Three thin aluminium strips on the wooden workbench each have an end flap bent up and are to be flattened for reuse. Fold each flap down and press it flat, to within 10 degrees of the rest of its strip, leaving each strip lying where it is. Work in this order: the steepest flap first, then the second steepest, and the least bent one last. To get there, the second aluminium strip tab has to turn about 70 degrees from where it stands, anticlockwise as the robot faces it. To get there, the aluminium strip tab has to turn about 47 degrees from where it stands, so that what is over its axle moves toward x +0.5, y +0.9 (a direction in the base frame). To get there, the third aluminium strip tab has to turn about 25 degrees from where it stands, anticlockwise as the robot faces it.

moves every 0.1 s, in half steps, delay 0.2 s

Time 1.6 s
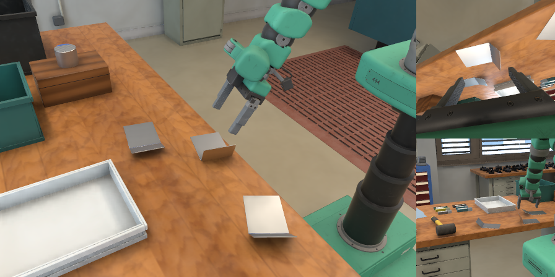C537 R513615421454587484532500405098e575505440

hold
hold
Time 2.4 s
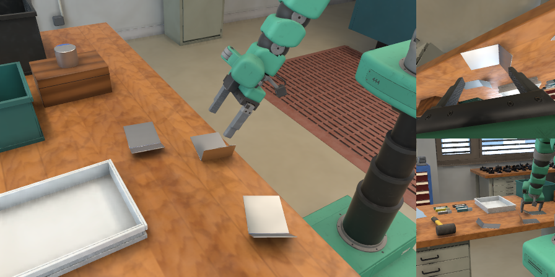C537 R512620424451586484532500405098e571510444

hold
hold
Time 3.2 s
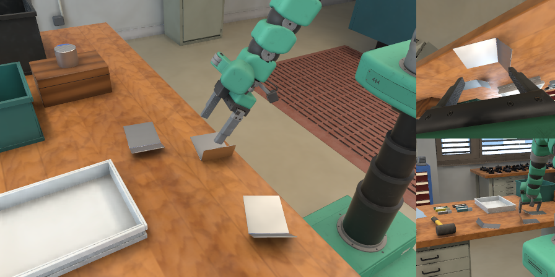C537 R506622421452586485531501405098e568513440

R504516494
R506518490
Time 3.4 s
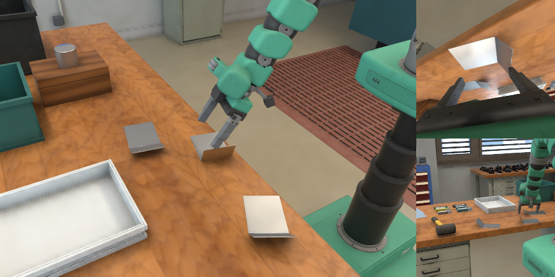C537 R504625420451586485530500405098e566516439

R506520486
R508520485
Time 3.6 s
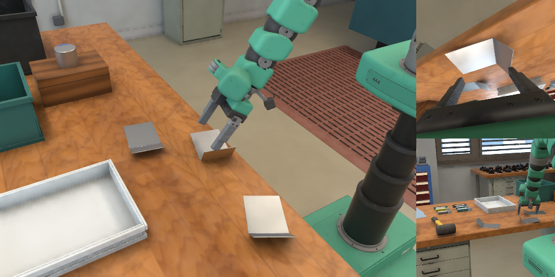C537 R505625419451586484530499405098e566517439

R508512489
hold
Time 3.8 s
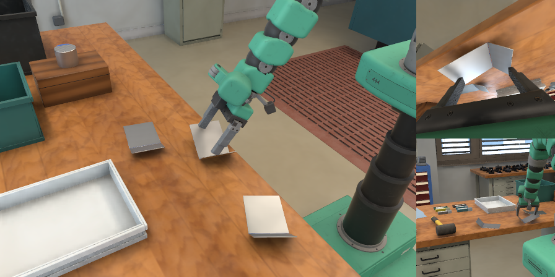C537 R505627417451586484530499404098e566518438

hold
R504518498
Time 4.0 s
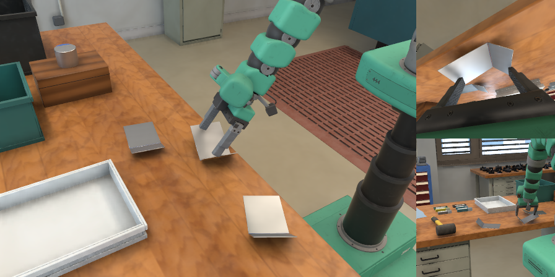C537 R506627417450585484529500404098e566519436

R504528495501498497509
R505560488
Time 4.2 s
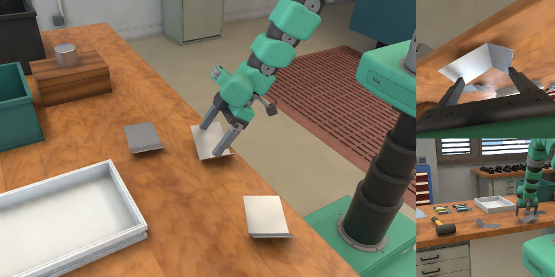C537 R506628417450585484529500404098e566519436

R499500498500500500500
R497500499
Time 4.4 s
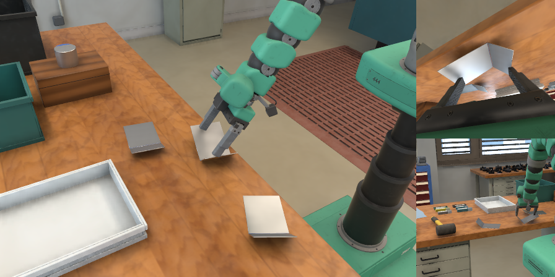C537 R506628416450585484530499404098e566519436

hold
R496500500500500500493
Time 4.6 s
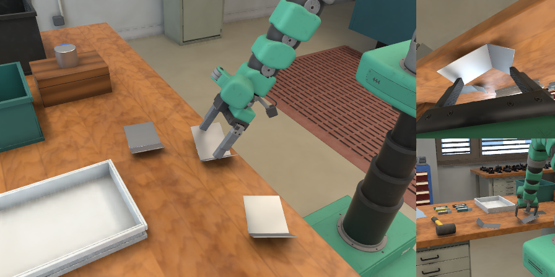C537 R506628416450585484530499405103e566519437

hold
hold
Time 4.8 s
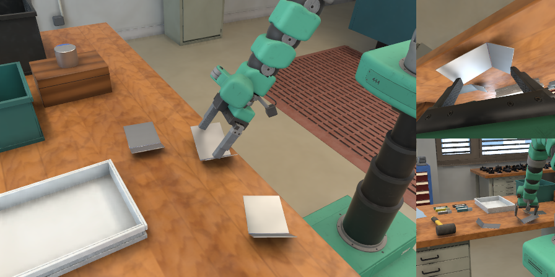C537 R505628416450585483529499404107e566519437

R501500502
hold
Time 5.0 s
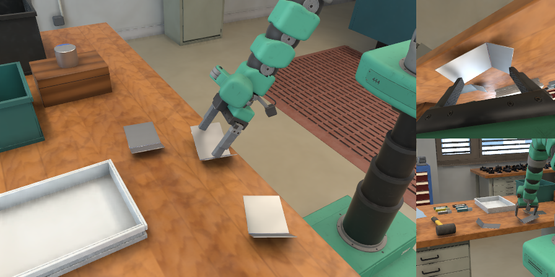C537 R505628416450585483530498405098e566519437

R503502501502500499509
R502514499504498498500
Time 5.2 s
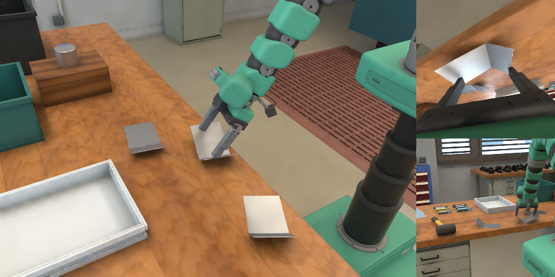C537 R505628416450585483530498404098e566519437

R503538496505498497512
R505580493
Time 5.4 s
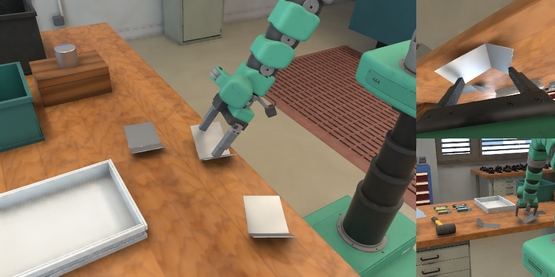C537 R505628416450585484530499404100e566519437

R503602489
R504554495
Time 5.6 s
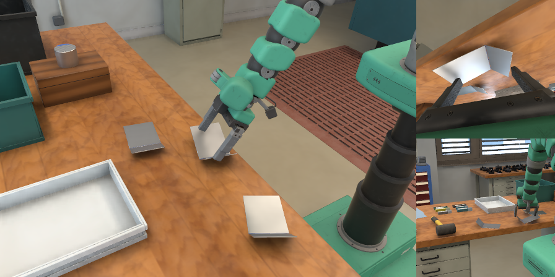C537 R506629416450585484530500405110e565520436

R495496498498500501500
hold
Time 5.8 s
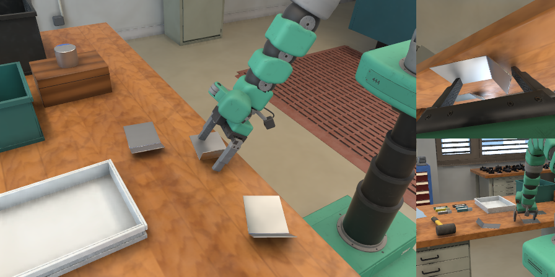C537 R505636415451586486530501405110e564525433

R497498499
hold
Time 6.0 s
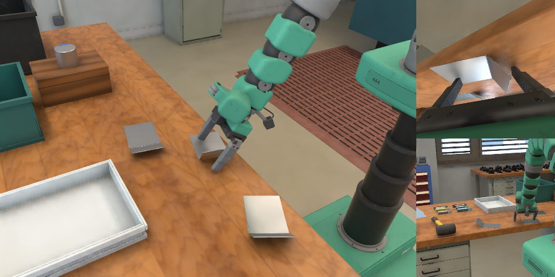C537 R505636415451586486530501405110e564526433

hold
R502472499
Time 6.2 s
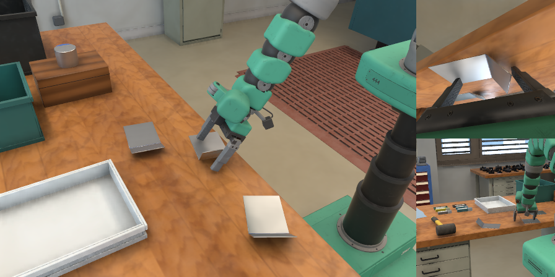C537 R504636415451586485530501405110e563526433

R503444501
R501428502
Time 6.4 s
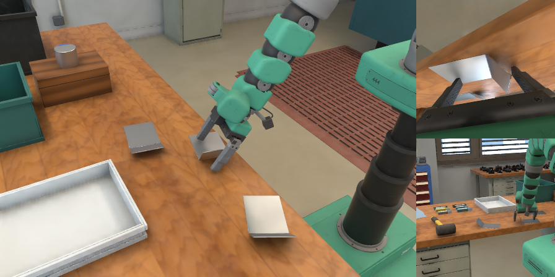C537 R505636415451586485530501405110e563526433

R499436503498500501495
R497460513
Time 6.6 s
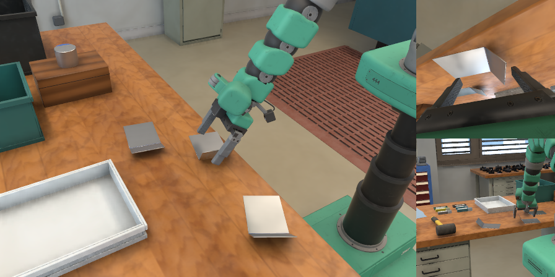C537 R505631415451586485530501405110e565522434

R496486527499500498491
R494506528
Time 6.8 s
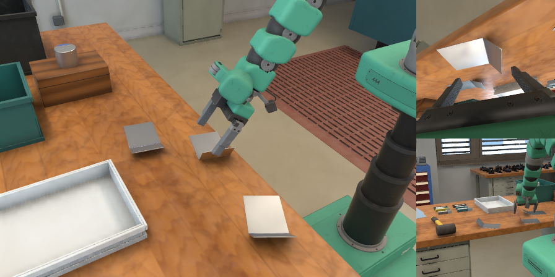C537 R505624415450585485530500405110e568516435

R495512521
R498518510
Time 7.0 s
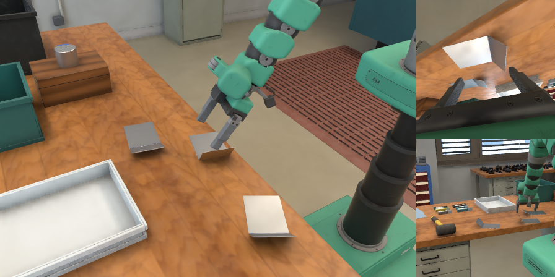C537 R504623417451586484530500405101e567515437

R501518502
R504516494
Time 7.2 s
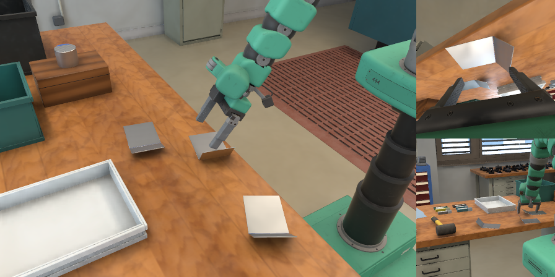C537 R503625420451586484530500405101e566516440

R505514488
R506512486
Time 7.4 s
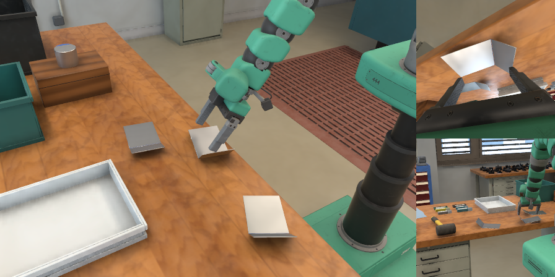C537 R503626420451586484530500405101e565518440

R506510486
R505510488
